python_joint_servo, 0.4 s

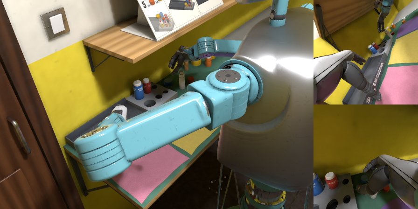R joints 42 35 -52 112 6 -79 110, 561 -160 126, 42 41 -81, 74 -68 4, 45, tips 15 17 124, 21 77 125, 4 77 125. L joints 97 75 -124 117 16 -3 59, 459 244 117, 27 -26 -93, -68 63 -37, 96, tips 15 12 123, 21 -106 124, 4 -106 125. Torso joints 337. Base. Camera -217 738 813, 57 -57 -60, -75 -66 -9
right.servo_j([0.739, 0.612, -0.901, 1.957, 0.100, -1.380, 1.912])
right.gripper.move(0.045)
right.move_thumb(0.015, 0.017, 0.124)
right.move_index(0.021, 0.077, 0.125)
right.move_middle(0.004, 0.077, 0.125)
left.servo_j([1.698, 1.301, -2.171, 2.037, 0.286, -0.056, 1.036])
left.gripper.move(0.096)
left.move_thumb(0.015, 0.012, 0.123)
left.move_index(0.021, -0.106, 0.124)
left.move_middle(0.004, -0.106, 0.125)
torso.move(0.337)
base.move(0.000, 0.000, 0.000)

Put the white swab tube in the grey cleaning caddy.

right.servo_j([0.594, 0.841, -0.804, 2.115, 0.160, -1.284, 1.943])
right.gripper.move(0.046)
left.servo_j([1.698, 1.300, -2.170, 2.036, 0.286, -0.056, 1.036])
